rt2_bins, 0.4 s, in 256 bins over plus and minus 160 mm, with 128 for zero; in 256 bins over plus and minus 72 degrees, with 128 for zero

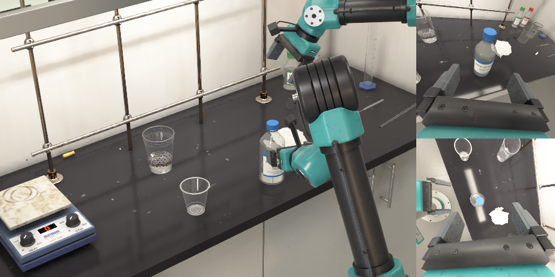R 615 -69 357, 34 37 -87, 94 -14 31, 94. L 523 -2 165, 86 -38 -35, -40 -91 0, 94. Camera -581 1095 1123, 69 -52 -51, -62 -79 -3

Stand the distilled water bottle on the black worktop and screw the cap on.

1 128 128 128 128 128 128 0 128 128 128 128 128 128 0
